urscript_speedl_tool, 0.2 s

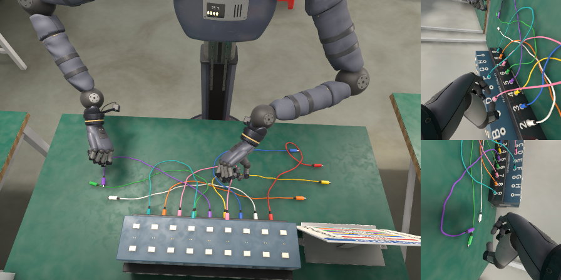R -384 865 387, -47 72 -52, 74 0 -67, 10, tips 17 29 106, 18 65 108, 7 43 74, -10 40 66, -21 39 60. L 89 790 287, 14 68 -72, 98 1 21, 10, tips 18 -29 106, 18 -64 107, 6 -43 74, -10 -40 66, -22 -39 60. Base. Camera 1760, 2 87 49, 100 -2 0

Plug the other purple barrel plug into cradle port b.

speedl(in_tool([-0.005, 0.028, 0.022, -0.43, -0.01, -0.41]), a=5) # right
rq_move(229) # right
set_thumb([0.000, 0.000, 0.000]) # right
set_index([0.000, 0.000, 0.000]) # right
set_middle([0.000, 0.000, 0.000]) # right
set_ring([0.000, 0.000, 0.000]) # right
set_little([0.000, 0.000, 0.000]) # right
speedl(in_tool([0.012, 0.199, -0.008, -0.45, 0.06, -0.41]), a=5) # left
rq_move(230) # left
set_thumb([0.000, 0.000, 0.000]) # left
set_index([0.000, 0.000, 0.000]) # left
set_middle([0.000, 0.000, 0.000]) # left
set_ring([0.000, 0.000, 0.000]) # left
set_little([0.000, 0.000, 0.000]) # left
set_base([0.000, 0.000, 0.00])
